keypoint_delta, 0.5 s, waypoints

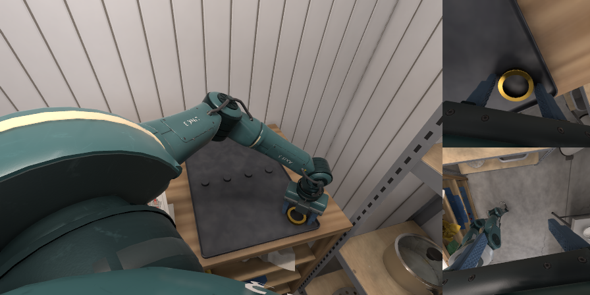R 339 196 -357, 0 100 0, 35 0 -94, 110. L 245 615 359, -1 100 0, 87 1 -48, 70. Base. Head 50 42. Camera 634, 0 67 74, 100 0 0

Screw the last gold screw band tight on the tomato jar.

R500500500 L500500500480500512520501490 B500500500 E499500
